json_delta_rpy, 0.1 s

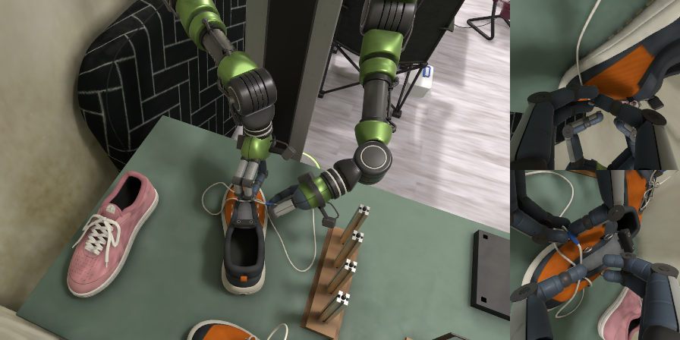R 430 7 108, 71 5 -70, 69 -26 68, 20, tips 0 -19 129, 12 18 130, -12 17 130. L 429 56 80, 9 -68 -72, 81 -37 45, 0, tips 0 8 129, 12 -5 129, -12 -8 130. Base. Camera 810 71 790, -55 -8 -83, -22 98 4

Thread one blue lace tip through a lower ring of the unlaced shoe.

{"right": {"position": {"x": 0.1, "y": -0.4, "z": 1.7}}, "left": {"position": {"x": -0.1, "y": 0.6, "z": -0.2}}}
